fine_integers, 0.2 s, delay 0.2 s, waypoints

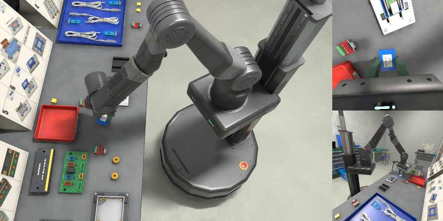R 529 -165 26, 0 0 -100, -66 75 0, 37. Base. Camera 691 396 1162, -30 -36 -88, -85 52 7
52871,-16514,2616,10987,-29399,-7,3699,0,0,0

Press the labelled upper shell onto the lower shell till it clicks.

47569,-20077,6419,13398,-28377,-4,59,-8,5,4
